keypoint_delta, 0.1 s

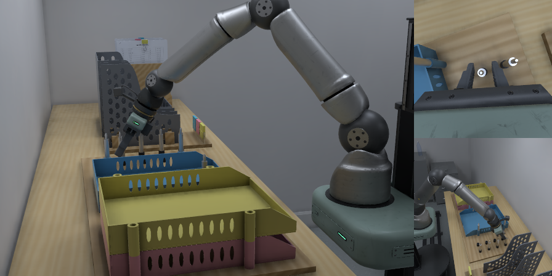R -248 412 1460, -52 86 0, 1 0 100, 34. Camera 468, 0 25 97, 100 1 0

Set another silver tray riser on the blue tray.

R500500500500500533500500466
